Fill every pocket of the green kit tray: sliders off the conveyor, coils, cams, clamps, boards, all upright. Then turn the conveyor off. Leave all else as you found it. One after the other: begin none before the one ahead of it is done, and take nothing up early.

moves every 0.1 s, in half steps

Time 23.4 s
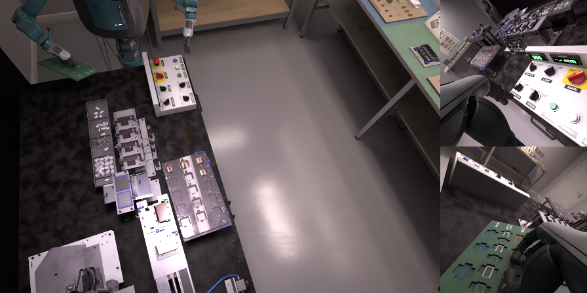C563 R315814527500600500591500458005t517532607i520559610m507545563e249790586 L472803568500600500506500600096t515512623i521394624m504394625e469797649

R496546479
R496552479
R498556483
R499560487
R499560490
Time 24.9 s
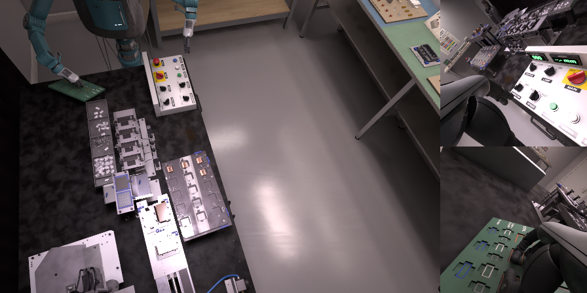C563 R314849521500600500591500458005t517532607i520559609m507545563e257801591 L472803568500600500506500600096t515512623i521394624m504394625e469797649

R499516496
R497514494
R497514491
R497514491
R497514491t502511494
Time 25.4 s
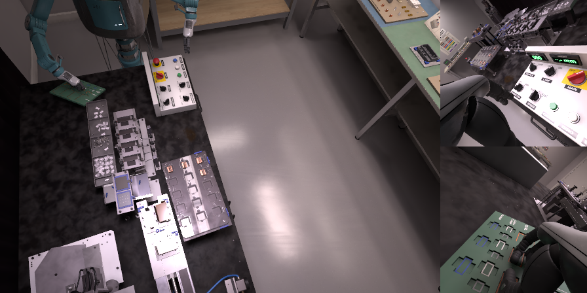C563 R313853519500600500591500458005t518532608i520558609m507545563e259802590 L472803568500600500506500600096t515512623i521394624m504394625e469797649

R496514493
R497516494
R497516494
R499514496
R499512496
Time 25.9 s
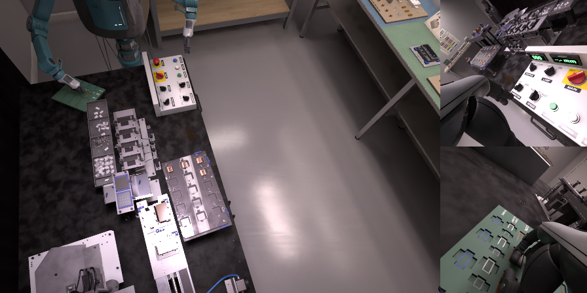C563 R312858517500600500591500458000t519536606i520551604m507545563e261803589 L472803568500600500506500600096t515512623i521394624m504394625e469797649

R499514499t501511494i501493498
R499514499t500509496
R500510500t499499502i499502505m500499512
Rt499502502
Rt499503501
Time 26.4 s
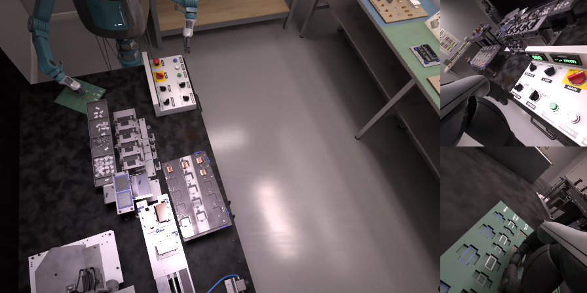C563 R312861517500600500591500458000t518538606i519551607m507543571e262803589 L472803568500600500506500600096t515512623i521394624m504394625e469797649

Rt499501500i499504501m500500502
R500498500500494500500t500495499i499509500m500500501
R501492501500488500500t500489500i498514500
R501490501500488500500t500489501i498513500
R501492501i499507500
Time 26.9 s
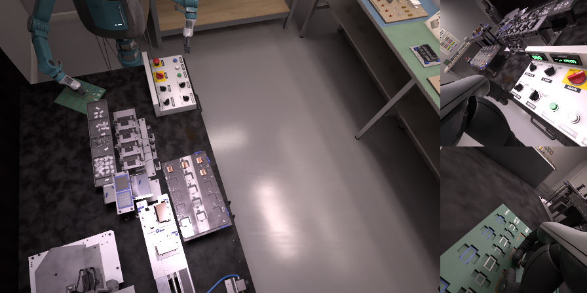C563 R313859517500600500593500464009t517530607i518564608m507544574e262803588 L472803568500600500506500600096t515512623i521394624m504394625e469797649

Rt500497500
hold
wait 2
R500502500
R500504500
R500506500
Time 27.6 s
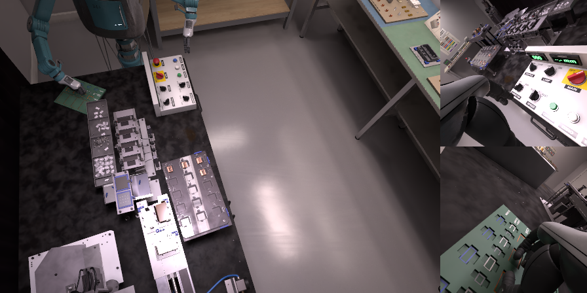C563 R313860517500600500593500464013t518527607i517567608m507544574e262802588 L472803568500600500506500600096t515512623i521394624m504394625e469797649

R500508500
R500508500
R500506500
R500504500
hold
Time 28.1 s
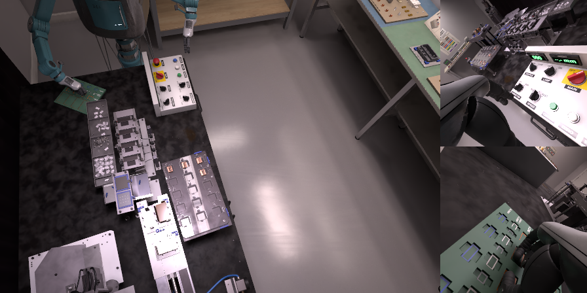C563 R313861517500600500593500464013t518527607i517567608m507544574e262803588 L472803568500600500506500600096t515512623i521394624m504394625e469797649

hold
hold
R500500500
R500502500
R500504500
R500504500
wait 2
Rt500504500i500497501
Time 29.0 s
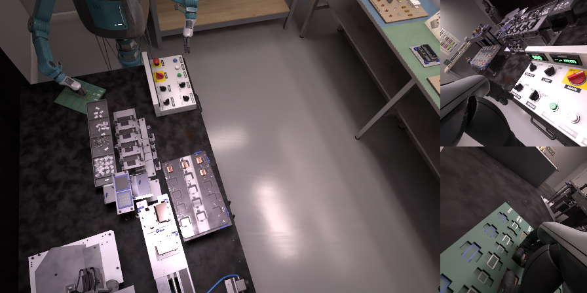C563 R313862517500600500593500464013t517527606i517566607m507544574e262803588 L472803568500600500506500600096t515512623i521394624m504394625e469797649

R500502500t500505500i500496501
R500504500i500495500
Ri500495500
Ri500495500
Rt500496500i501495500
Rt500496500i501495500
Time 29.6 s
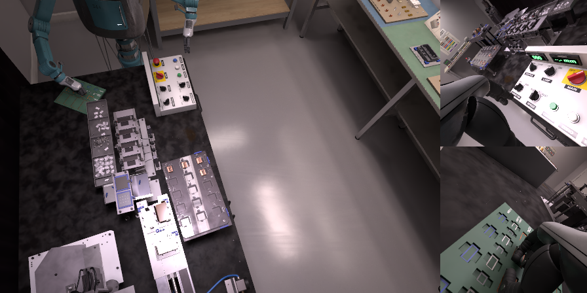C563 R313862517501600500593499464006t517531606i518560608m507544574e263803588 L472803568500600500506500600096t515512623i521394624m504394625e469797649

Rt500500499i500499499
Rt500505498i500497498m500500498
Rm500500497
Rm500500497
Rt501504499i501495498m500500497
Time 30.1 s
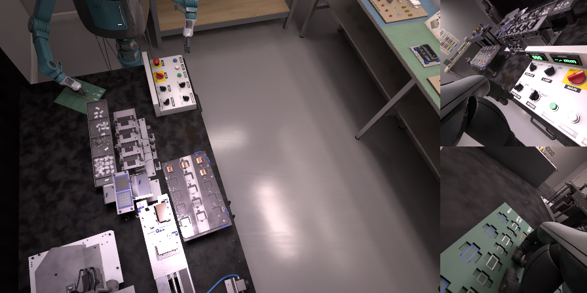C563 R313862517501600500593499464005t517532606i518560608m507544572e263803588 L472803568500600500506500600096t515512623i521394624m504394625e469797649

Ri501494498m500500497
R499506501t501504498m500500497
Rt500505498i501493497m500500497
hold
Rm500500497
hold
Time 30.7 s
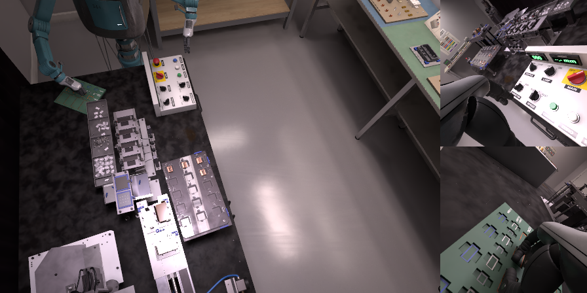C563 R313862517500600500593499464005t517533606i518560608m507544566e263803588 L472803568500600500506500600096t515512623i521394624m504394625e469797649

Rt501505498m500500497
Rt501507497i502491496m500501498
Rt501508496i502490495
Rt501509496i502489495
Ri502489494
Rt501510495i502488494
Rt501511495
hold
Rt501512494i502487493m500500499
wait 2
R499502501
hold
R499498501
R499494501
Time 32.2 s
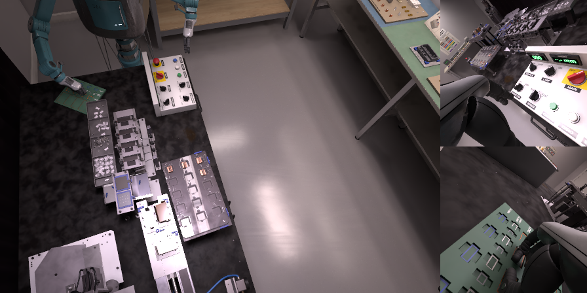C563 R313861517500600500593500464005t517533606i518560608m507545563e262803588 L472803568500600500506500600096t515512623i521394624m504394625e469797649

R497490500
R499484499
R501480499
R501482499
R501484499
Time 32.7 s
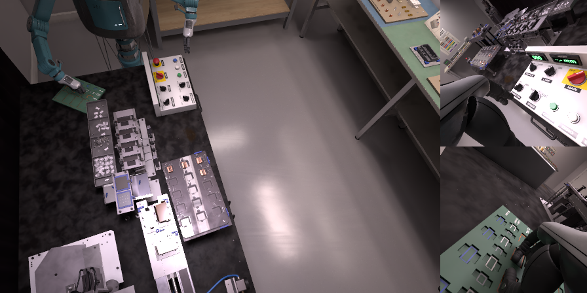C563 R313859517500600500593500464005t517533606i518560609m507545563e261802588 L472802568500600500506500600096t515512623i521394624m504394625e469797649

R500484500
R500488500
R500492500
hold
hold
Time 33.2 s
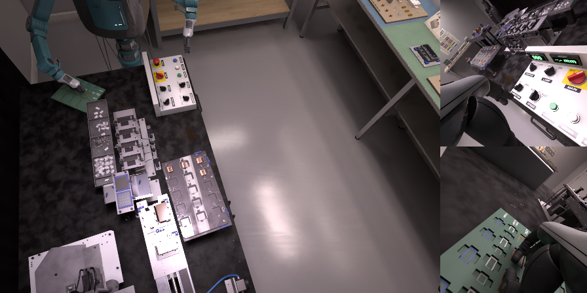C563 R313856517500600500593500464005t517533606i518560609m507545563e261802588 L472803568500600500506500600096t515512623i521394624m504394625e469797649

hold
R500496500
R499492501
R499488501i503486491
R500486500
R500482500
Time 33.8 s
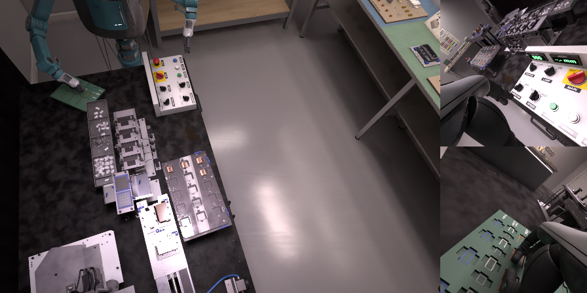C563 R312855517500600500593500464004t517533606i518560609m507545563e260801588 L472803568500600500506500600096t515512623i521394624m504394625e469797649

R500482500
R500482500
R500484500
R500486500
R500490500
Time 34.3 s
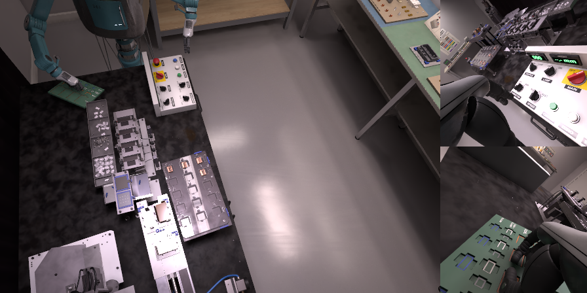C563 R312851517500600500593500464004t517533606i518559609m507545563e259800587 L472803568500600500506500600096t515512623i521394624m504394625e469797649

hold
R500496500
hold
Rt502511495i502491496
R500504500t501508497i501494498
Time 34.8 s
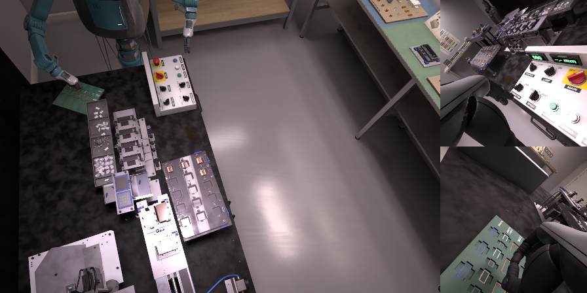C563 R312850517500600500593500464000t518540603i520551604m507545563e259800587 L472803568500600500506500600096t515512623i521394624m504394625e469797649

Rt500496503i499503504m499499512
Rt500501503i500500503
Rt500502502
R500500500t500504501m500500502
Rt500501502i499502504
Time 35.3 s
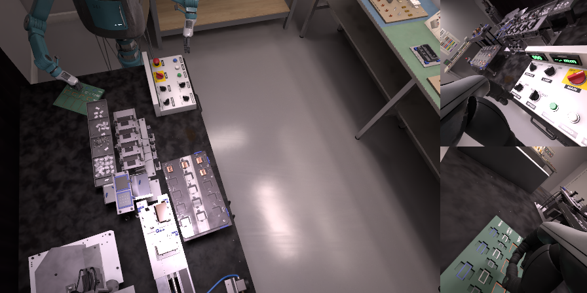C563 R312850517500600500593500464000t518540607i519552608m506543574e259800587 L472803568500600500506500600096t515512623i521394624m504394625e469797649

Rt500491510i496515514
Rt495470517i495535517
Rt497459515i497543511m500500501
Rt498460506i499536501
Rt501475499i501519497
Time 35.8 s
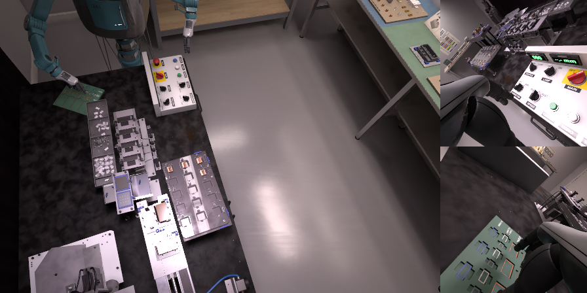C563 R312850517500600500593500464055t514501625i515598626m506543574e259800587 L472803568500600500506500600096t515512623i521394624m504394625e469797649

Rt501487498i501508498
hold
hold
hold
Lm500503500
Li498500500m500520498
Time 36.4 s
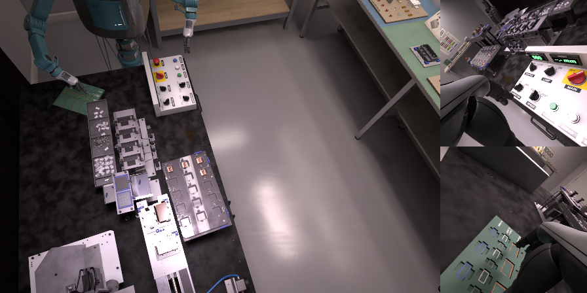C563 R312850517500600500593500464072t516488623i515606624m506543575e259800587 L472803568500600500506500600096t515512623i521394624m504396625e469797649

Li496500500m500547483
Li495500500m502555459
Lm502539454
Li498500500m502515468
hold
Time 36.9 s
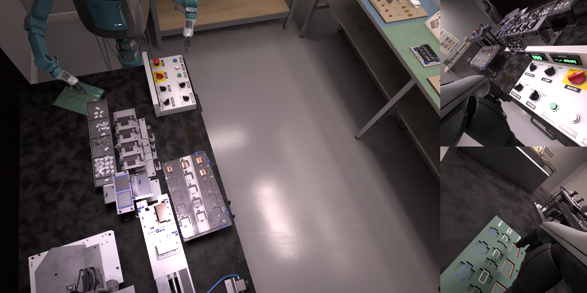C563 R312850517500600500593500464072t516488623i515606624m506543575e259800587 L472803568500600500506500600071t515512623i516395624m506456577e469797649

Lm500500496
Rt500505501i500499500 Lt500499500i500501500
R496498501500504500500t500511502i500494502 L495502489t500494501i500507501m500500499
R489496502500512500500t500516501i500489501 L485502473500502500500t500489501i500511501
R479496504501520499500t499513500i499485501 L472504452t500485501i500514501
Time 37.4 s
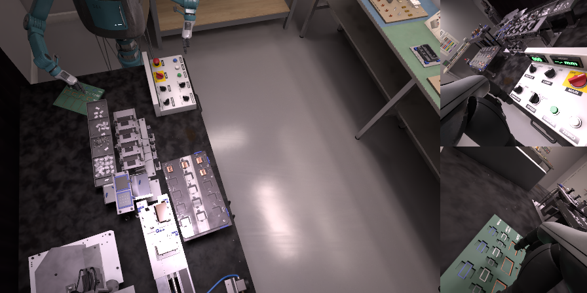C563 R311850517500600500591500459054t516501625i515596626m506543575e258800588 L470803564500600500506500600059t515504624i516404625m506456574e470796647

R472494505501528499500t499510500i499488500 L460506436500504500500t500487500i500514500
R467494506501534499500t500504500i500491500 L444506429500504503500t500490500i500506500
R464494506501538499500t500504500i500495500 L433506426500504503500t500494500i500504500
R463496507501538499500t500504500i500499500m500500499 L423506427499504501500t500494500i500505500
R464496509501538499500t500510499i500494500m500500498 L416506431499504501500t500499500i500501500
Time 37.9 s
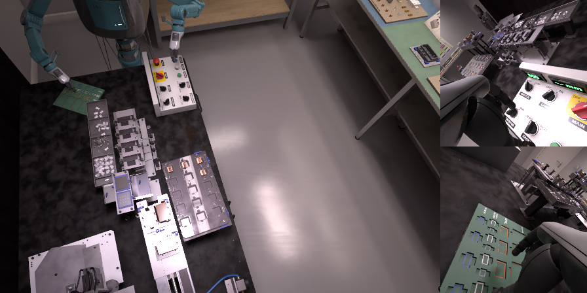C563 R302848519502600501573500432040t515510625i515585626m506543574e251800597 L453805545499600501510499599039t515490624i516417625m506456574e480790630

R463498507501538499500t500499500i500499500m500501500 L410508436497506503500i499500500
R464498506501538499500t500498500 L407508442e518466409
R467500506501538499500m500500501 L407508448500504503500e503480401
R470500506500538500500 L407508450500504503500e478510400
R471502508500540500500 L404510453498504504500e451542404
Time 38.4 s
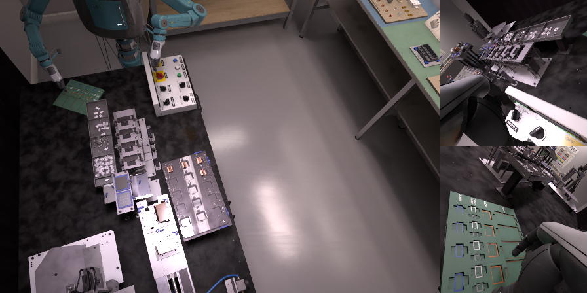C563 R294848521503600502548500412039t515510624i515584625m506544574e248801605 L431807532498600501513499599040t515491624i515415625m506456574e483784605

R472502505501540499500 L398512456498504504500
R474504505501538499500 L397512460499506501500
R477506505500538497500 L398512461499506501500
R479508506500538497500 L399514466
R480508505500538500500 L399516469499504501500
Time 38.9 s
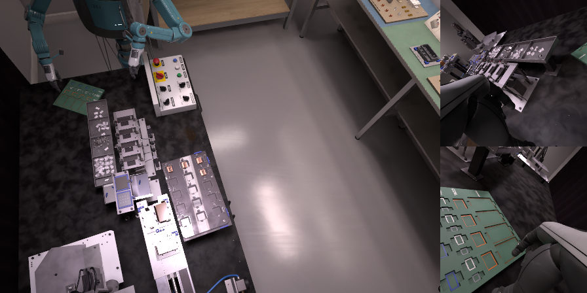C563 R287849522506600501513500401039t515510624i515584625m506543574e249805611 L404811521497600501517499598040t515491624i515415625m506456574e463797582

R483508502500538500500 L399520469500506503500
R486508502499538499500 L400522470
R491510503499538499500 L400526473499504501500
R494510503500534500500 L400530476499506501500
R496508501501528499500 L402536477500506503500
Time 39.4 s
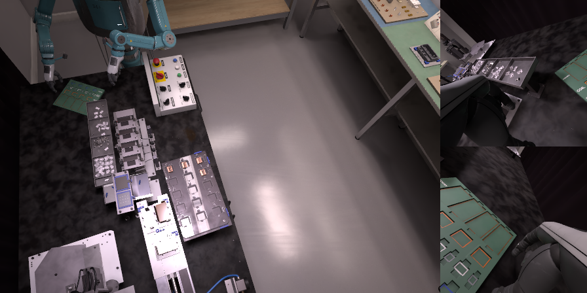C563 R284852523507600498476500403039t515510624i515584625m506543574e256811615 L375818512496600502522499597040t515491624i515415625m506456574e441801570

R497506500500520500500 L405542477498506504500
R500504500500512500500 L407550477
L414558479500504503500
L423570479500506503500
L434580480500506503500
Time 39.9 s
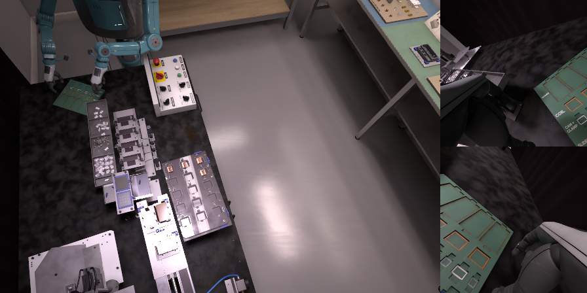C563 R283852523507600498469500405039t515510624i515584625m506543574e259812615 L351833506494600502527499596040t515491624i515415625m506456574e422803568

L450584481500506503500
L465584486498506504500
L481574488e486506508
L492558491500502503500
L497534494
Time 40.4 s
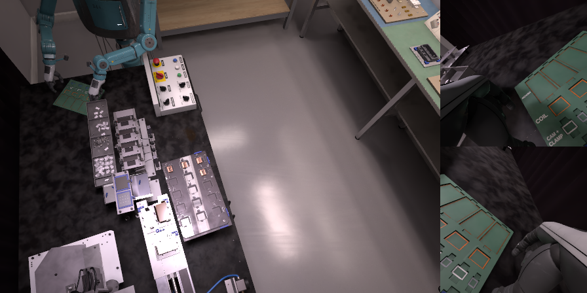C563 R283852523507600498469500405039t515510624i515584625m506543574e259812615 L344852503493600503531500595040t515491624i515415625m506456574e414805569

L501514499
hold
hold
R501508499500502500500 L500506500
R504514499499502501500 L500512500499500501500
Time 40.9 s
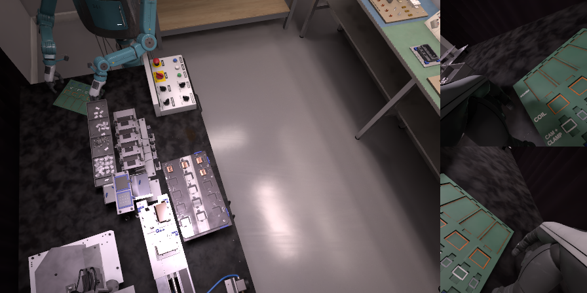C563 R284853523507600498468500405039t515510624i515584625m506543574e259813615 L344853503492600502531500595040t515491624i515415625m506456574e414805570

R506516500499502501500 L500516500
R504516499497504500500 L501518501497498500500
R503516497 L500516500
R501516499 L500514500
R500512500 L500512500
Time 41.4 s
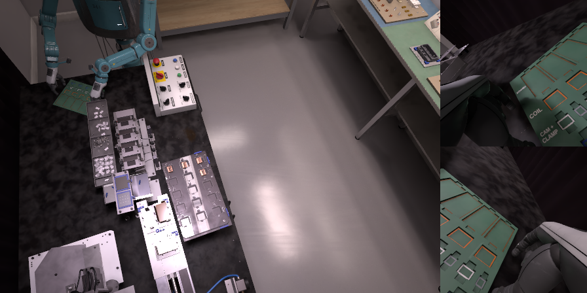C563 R284858522507600496467499406039t515510624i515584625m506543574e262814615 L344857503492600501530501595040t515491624i515415625m506456574e413806571

R500508500 L500510500
R500506500 L500506500
R500506500 L500504500
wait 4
L500502500
Rt500499500 L500504500
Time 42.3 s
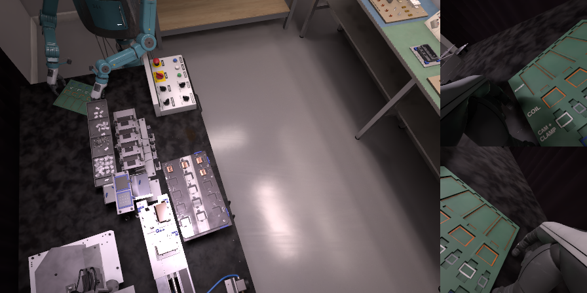C563 R284859522507600496467499406039t515510624i515584625m506543574e262814616 L344859503492600501530502595040t515491624i515415625m506456574e413806571

R499502501
L500504500
Lt500499500
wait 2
R504502499503500500500 L499504501501500499500
R509504497 L493504501503500500500
R511502495503500500500 L487504504503500500500
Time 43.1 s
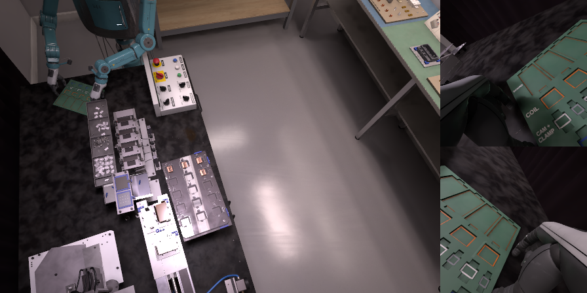C563 R285859522507600497466500406040t515509624i515584625m506543574e263814615 L343859503492600502530500595040t514491624i515415625m506456574e412806571

R514502495 L486504505
R514502495 L487504504i501501500
R513504496t502500500i501500500 L490504504
hold
R511502498t505500500 L490502504t503500500
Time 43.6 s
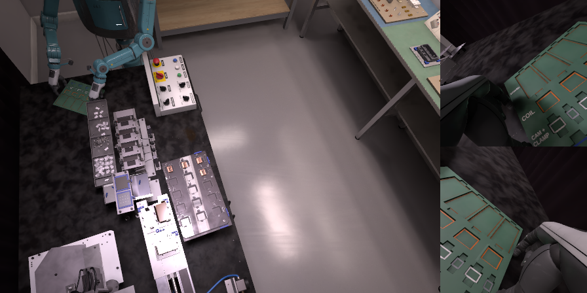C563 R287859521506600498466500406040t511509624i514584625m506543574e264815613 L342859504493600502530500595040t513491624i514415625m506456574e410806571

Rt506501500i502500500 Lt504500501
R513502496t507501500 L490502504i502501501
Rt508501501 L489502505t505499501
R514502495t509501501 Lt506500500
Rt510501501i503499501 L489504505t504498500i502504500
Rt511501501 Lt504492500i502510500m500500498
Lt504485499i502516498m500500497
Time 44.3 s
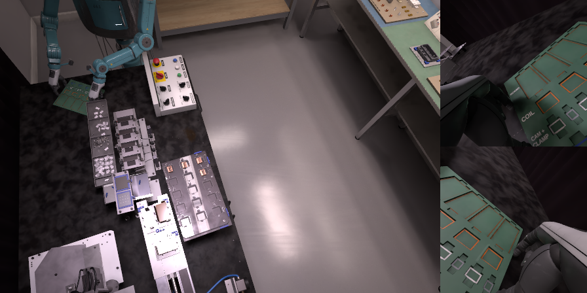C563 R287859521506600498466500406040t511508624i514584625m506543574e264815613 L341859504493600502530500596038t512490624i514417625m506456573e409806571

Rt512502500 Lt504486499i502515499m500500497
Rt507503500i502496500 L489504505t504490499i502510499m500500497
Rt505508500i501491500m500500497 Lt504496500i502505500m500500497
Rt505514500i502485499 Lt504500500i502502500m500500497
R514502498t505511500i502489500m500500497 L487502507t504502500i502500500m500500497
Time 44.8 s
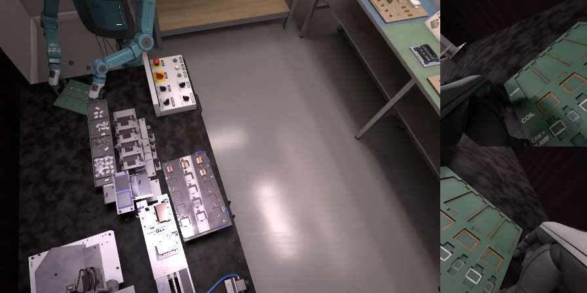C563 R287859521506600498466500406035t511513624i514581625m506543572e265815613 L341859503493600502529500596032t511485624i513420625m506456568e409806571

R514500498t505507500i502493500m500500497 L487500507t504503501i502499501
R514498498t505503500i502497500m500500497 L487498507t504503501m500500501
R514494498t506501500i502498500m500500497 L487494507i502499501
R514488498t506500500i502499500m500500497 L487490507t504503500i502499500m500500503
R513484496499498496500t506499500i502499500m500500499 L486484505i502499500
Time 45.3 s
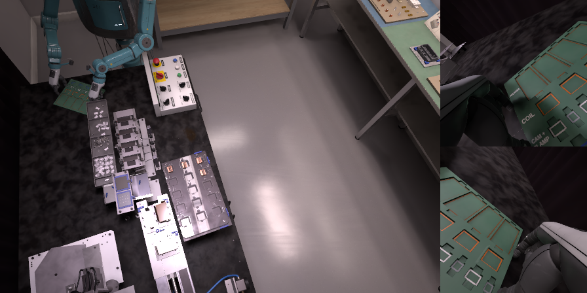C563 R287858521506600499466501406036t510512624i513582625m506544568e265815613 L342859504494600503529499596034t511486624i513419625m506456569e409806571

R513482496i502500500m500500501 L484480507m500500502
R513482496m500500503 L483478505i502498500m500500502
R513482496t506499501m500500503 L483480505
R513484496i502500500 L484484507
R513488496m500500502 L484486507m500500501
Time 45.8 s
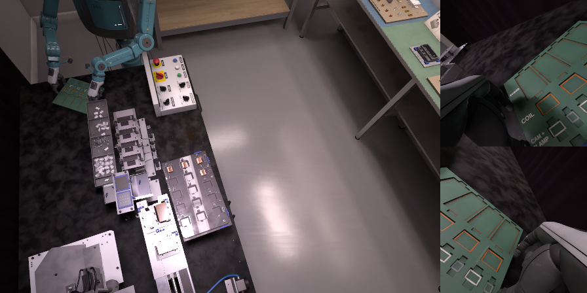C563 R288855521506600499466501406036t509512624i513582625m506543570e264815612 L341855504494600503529499596034t510486624i513418625m506456572e410805570

Ri502501500
Rt506499500
R513494496m500500501
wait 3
R513492496 L484490507m500500501
R513488496 L484486507
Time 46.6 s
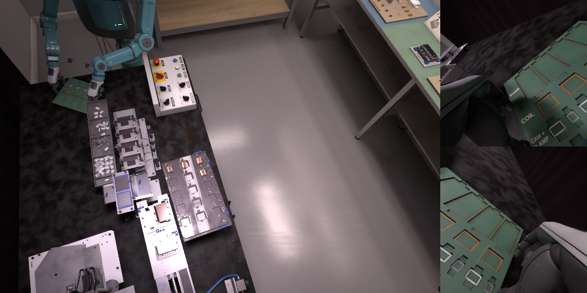C563 R288854521506600499466501406036t509512624i513583625m506543572e264815612 L341854504494600503529499596034t510486624i513418625m506456573e410805570

R513482496m500500501 L484482507
R514478498 L484476509
R513472499 L484470509
R514468500 L484468509
R514468500 L484468509
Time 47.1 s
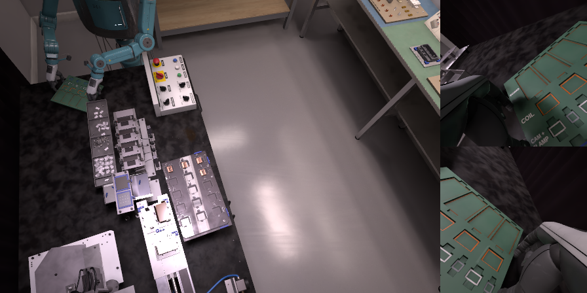C563 R287849522506600499466501406036t509512624i513583625m506543573e263814612 L341849504494600503529499596034t510486624i513418625m506456573e411805570

R513472499 L486470511
R513476499 L486474511
R513480499 L486478508
R513484499 L484484507
R513490496
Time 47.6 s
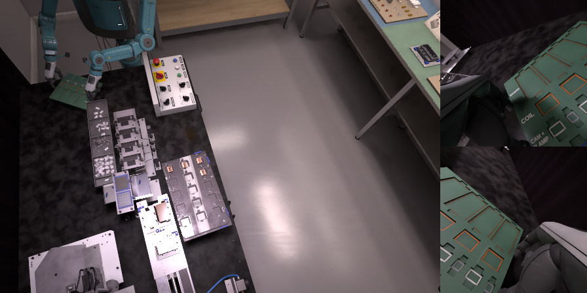C563 R288844523506600499466501406036t509512624i513583625m506543573e262813611 L341845505494600503529499596034t510486624i513418625m506456573e411804569

hold
hold
hold
R513492496 L486490508
R513486496 L486484508
R513478496 L484476507
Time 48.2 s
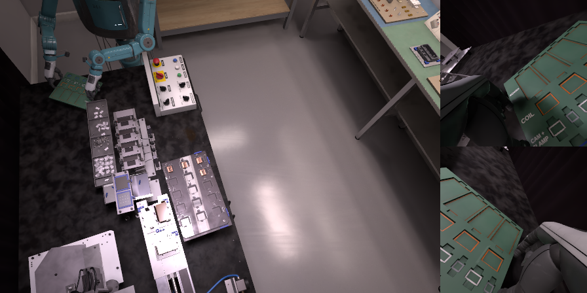C563 R288843523506600499466501406036t509512624i513583625m506543573e262813611 L341844505494600503529499596034t510486624i513418625m506456573e411804569

R511472498 L484470507
R511464498 L484462507
R513458496 L486456505
R513452496 L486448505
R513444496 L486444505
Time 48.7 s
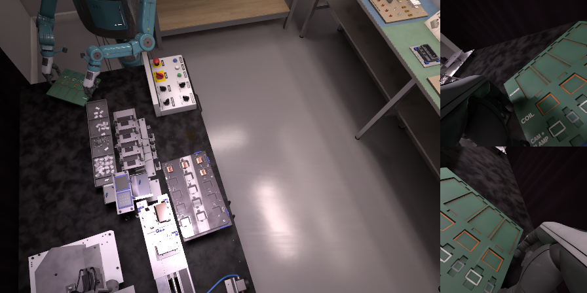C563 R288835523507600499466501406036t509512624i513583625m506543573e261812608 L341835505494600503529499596034t510486624i513418625m506456573e411802567

R511440495 L484438504
R510440493 L484438504
R512442492 L486440502
R512448489 L486446500
R513458485 L486456494
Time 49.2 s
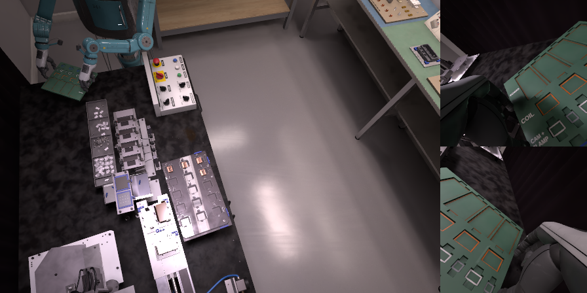C563 R288822522507600499466501406036t509512624i513583625m506543573e261809600 L341822504494600503529499596034t510486624i513418625m506456573e410798563

R512466481 L488466490
R513476479 L486474488
R512484481 L486482491
R512490486 L486488494
R512494492
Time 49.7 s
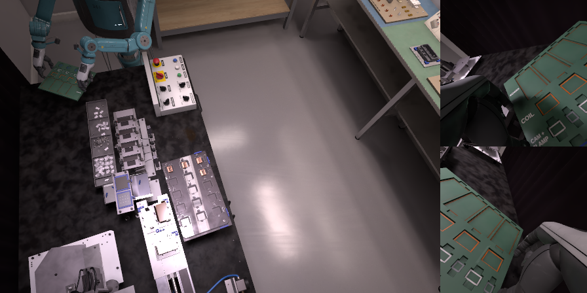C563 R288816518507600499466501406036t509512624i513583625m506543573e262807594 L342816500494600503529499596034t510486624i513418625m506456573e408794560

hold
hold
hold
B498504499
B494510496
B489518493
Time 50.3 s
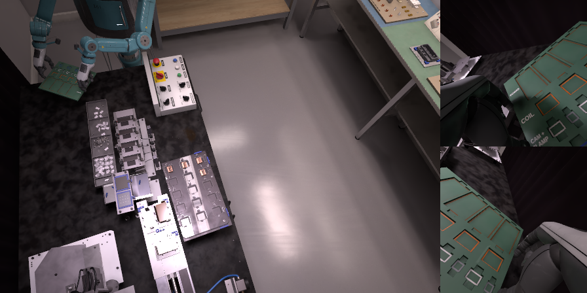C563 R289816518507600499465501406036t509512624i513583625m506543573e264807596 L342816500494600503529499596034t510486624i513418625m506456573e410794561

B484525490
B481531488
B477537486
B474543483
B472548481
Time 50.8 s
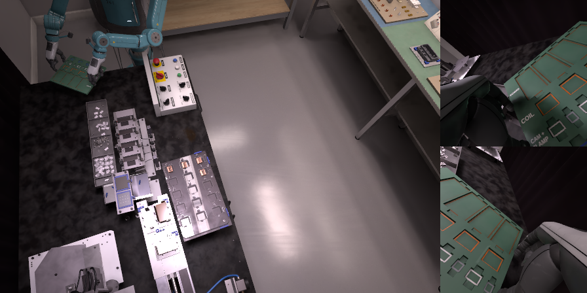C563 R302816532507600498461501408036t509512624i513583625m506543573e281807611 L355816512494600503534499594034t510486624i513418625m506456573e425794568

B469552480
B467554479
B466556478
B466558478
L488496508 B465559478
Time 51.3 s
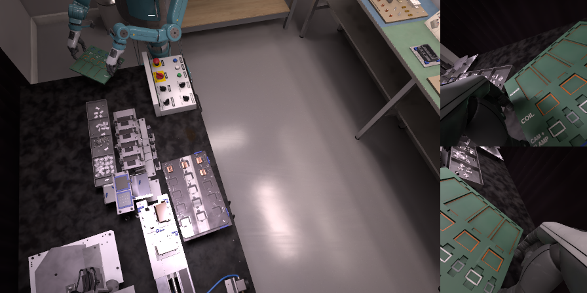C563 R326816553507600498453501412036t509512624i513583625m506543573e311807633 L376816529494600504542499591034t510486624i513418625m506456573e451794579

B466558477
B467556478
B468554479
B469551480
B471547482
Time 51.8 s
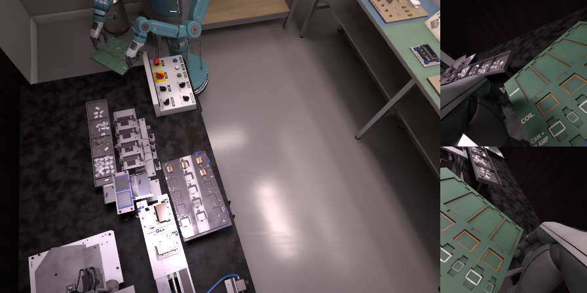C563 R349816571506600497447501415036t509512624i513583625m506543573e343807653 L398816542494600504548499587034t510486624i513418625m506456573e478794587

B474542484
B478537486
B482531488
B486524490
B490517493
